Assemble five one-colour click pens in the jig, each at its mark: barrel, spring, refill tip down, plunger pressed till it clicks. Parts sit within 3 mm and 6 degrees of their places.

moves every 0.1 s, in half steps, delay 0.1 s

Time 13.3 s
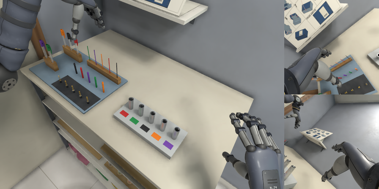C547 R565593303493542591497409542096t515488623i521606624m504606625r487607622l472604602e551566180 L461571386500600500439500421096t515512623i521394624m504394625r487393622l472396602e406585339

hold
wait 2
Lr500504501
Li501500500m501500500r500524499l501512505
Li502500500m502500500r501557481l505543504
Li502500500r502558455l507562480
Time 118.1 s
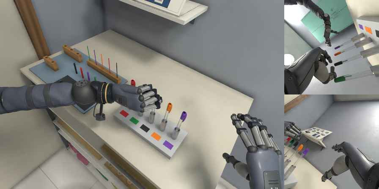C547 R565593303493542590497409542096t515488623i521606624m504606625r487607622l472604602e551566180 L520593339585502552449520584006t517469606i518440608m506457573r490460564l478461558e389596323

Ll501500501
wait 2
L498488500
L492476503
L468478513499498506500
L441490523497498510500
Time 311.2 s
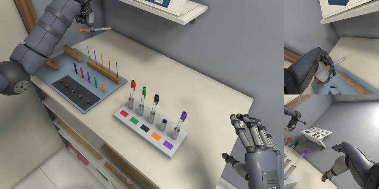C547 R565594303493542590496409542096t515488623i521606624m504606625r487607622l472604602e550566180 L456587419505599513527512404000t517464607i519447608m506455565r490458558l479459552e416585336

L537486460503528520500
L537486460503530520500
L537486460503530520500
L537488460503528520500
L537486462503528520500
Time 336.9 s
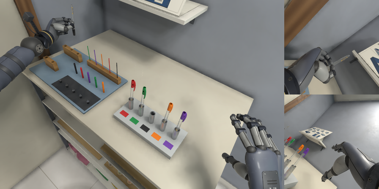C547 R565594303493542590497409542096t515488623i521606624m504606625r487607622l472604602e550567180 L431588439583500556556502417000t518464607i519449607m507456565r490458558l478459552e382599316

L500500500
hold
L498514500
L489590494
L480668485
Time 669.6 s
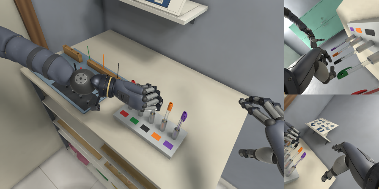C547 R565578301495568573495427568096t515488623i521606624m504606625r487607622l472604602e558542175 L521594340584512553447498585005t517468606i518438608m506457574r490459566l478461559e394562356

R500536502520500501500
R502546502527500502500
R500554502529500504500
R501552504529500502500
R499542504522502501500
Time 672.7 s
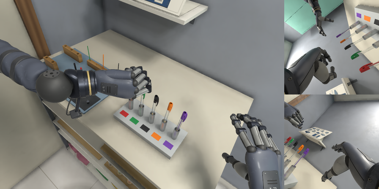C547 R565593303494542590497409542096t515488623i521606624m504606625r487607622l472604602e550566180 L506578342556510582417500556008t517470606i518436608m506457574r490459566l478461559e389568353

hold
hold
L500510500
L500524500
L500542500
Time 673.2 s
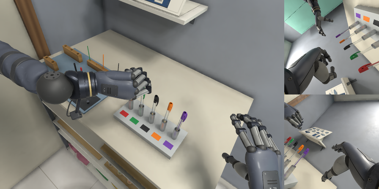C547 R565594303494542590497409542096t515488623i521606624m504606625r487607622l472604602e550566180 L506580341555511583417500556008t517470606i518436608m506457574r490459566l478461559e389568352

L500550500
L500544500
L500532500
L500518498
hold
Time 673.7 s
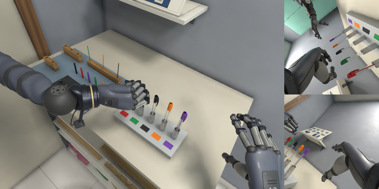C547 R565594303494542590497409542096t515488623i521606624m504606625r487607622l472604602e550566180 L506590342555510583417500556008t517470606i518436608m506457574r490459566l478461559e387574348

hold
hold
L500510502
L500526502
L500546500
L498562500502500500500e499522482
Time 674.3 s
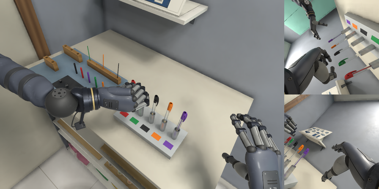C547 R565594303494542590497409542096t515488623i521606624m504606625r487607622l472604602e550566180 L506594342555510583417500556008t517470606i518436608m506457574r490459566l478461559e387577346

L498570500
L500568500
L500552500
L498534500500500502500
L500516500
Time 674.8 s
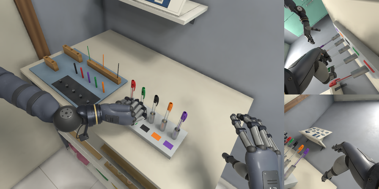C547 R565594303494542590497409542096t515488623i521606624m504606625r487607622l472604602e550566180 L506609342555510583417500556008t517470606i518436608m506457574r490459566l478461559e387582341

L500506500
hold
hold
L503498508
L508498515
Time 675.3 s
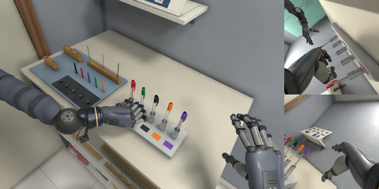C547 R565594303494542590497409542096t515488623i521606624m504606625r487607622l472604602e550566180 L506612342555510583417499556008t517470606i518436608m506457574r490459566l478461559e387582341

L516500524498500498500
L518500528
L516500526
L511500519
L505500509
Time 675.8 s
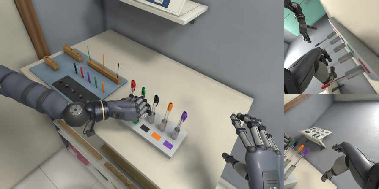C547 R565594303494542590497409542096t515488623i521606624m504606625r487607622l472604602e550566180 L510612348555510583417500556008t517470606i518436608m506457574r490459566l478461559e389582342

hold
hold
Lt500496500i500505500
Lt500495500
Li501505500
Li501506499
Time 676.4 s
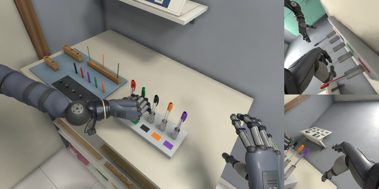C547 R565594303494542590497409542096t515488623i521606624m504606625r487607622l472604602e550566180 L511612349555510583417500556002t517466606i518440608m506457574r490459566l478461559e390582342

Li501505500
Lt500499500i500505500
Lt500501499i500501499
Lt501498498i501502497m500500498r500500498l501500498
Lm500500497r500500497
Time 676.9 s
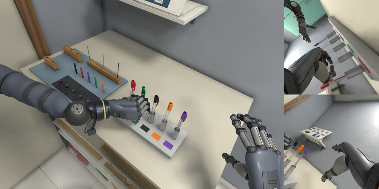C547 R565594303494542590497409542096t515488623i521606624m504606625r487607622l472604602e550566180 L511612349555510583417500556000t517465606i519445607m506457573r490459565l478461559e390582342

Lt500496499i500504499m500500497l501499497
Lt500497499m500500497r499500497
Lm500500497l500500498
Li501504498m500500497r500500497l500500498
L500496500m500500497l500500498
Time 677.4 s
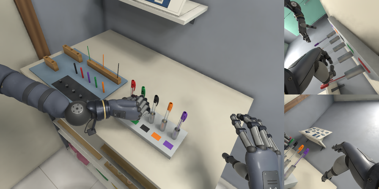C547 R565594303494542590497409542096t515488623i521606624m504606625r487607622l472604602e550566180 L511612349555510583417500556000t517465606i519446608m506456568r490459561l479460555e390582342

L500486500m500500497r500499497l500499498
L500472502t501496498l500499498e500484514
L498458500e501478520
L498452500e499476520
L500456500
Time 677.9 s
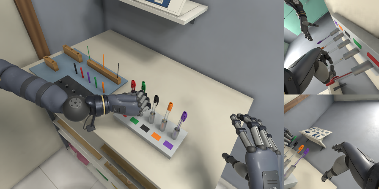C547 R565594303494542590497409542096t515488623i521606624m504606625r487607622l472604602e550566180 L510605349555510583417500556000t518465606i519446608m507456565r490459558l478459553e390579345

L500462500
L500480500
hold
L500500500
hold
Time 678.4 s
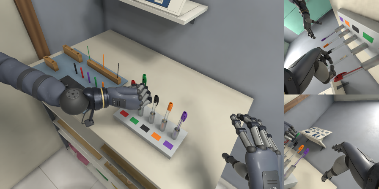C547 R565594303494542590497409542096t515488623i521606624m504606625r487607622l472604602e550566180 L511599349555511583417500556000t518465606i519446608m507456565r490459558l478459553e390575347

L500496498
L500484498
L500468500
L500444502
L498422502
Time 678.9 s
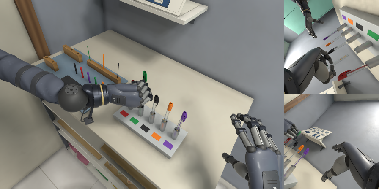C547 R565594303494542590497409542096t515488623i521606624m504606625r487607622l472604602e550566180 L510594349555511583417500556000t518465606i519446608m507456565r490459558l478459553e390574348

L491412509500498500500e499448533
L485414520498496500500e492444531
L485440520490486499500e501468520
L487470518482474499500e517496506
L489486520478470499500
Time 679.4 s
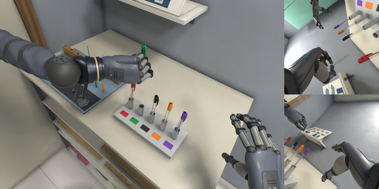C547 R565594303494542590497409542096t515488623i521606624m504606625r487607622l472604602e550566180 L507575352549515586413503550000t518465606i519446608m507456565r490459558l478459553e389563355

L487490524478470499500
L482492527480468499500
L478494530479468497500
L477496534477468497500t500496499i501504498m500499499r500499499
L477496534478468499500
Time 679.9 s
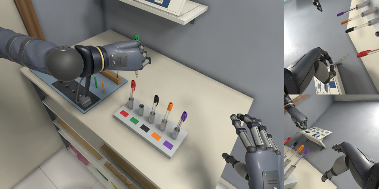C547 R565594303494542590497409542096t515488623i521606624m504606625r487607622l472604602e550566180 L501573361521535591402512518000t518465606i519446608m507456565r490458558l478459552e395565355

L479494533480470499500i500504498
L479494535480470499500
L477496536478470499500e517494504
L477494534478468499500e519492505
L477494536478468499500
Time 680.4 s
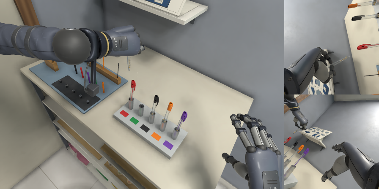C547 R565594303494542590497409542096t515488623i521606624m504606625r487607622l472604602e550566180 L495573369499551586401514491000t517464606i519447608m507455564r490458557l478459552e398565355

L477496536478470499500
L477498536480470499500
L477498538480470499500
L476498540478470499500
L474500540478470499500
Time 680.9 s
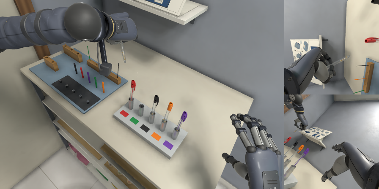C547 R565594303494542590497409542096t515488623i521606624m504606625r487607622l472604602e550566180 L488573379477567570408509461000t517464606i519447608m507455564r490458557l478459552e402564355

L472502541480468499500
L472502543480468499500
L472504543483470494500
L472506541488470490500
L469508539494470485500
